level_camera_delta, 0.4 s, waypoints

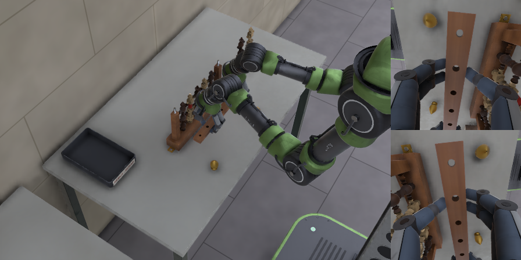R 141 1357 1240, 4 100 -2, 83 -4 -56, 23, tips 0 -20 144, 12 20 146, -12 20 146. L 47 1357 1100, 3 100 -2, -83 4 55, 24, tips 0 20 144, 12 -20 146, -12 -20 146. Base. Camera 1481, 0 78 62, 100 0 0

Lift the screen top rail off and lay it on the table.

R501589499501500502485t500526488i500478491m500477491 L502589499502500502486t500474488i500523491m500521492 B500500500
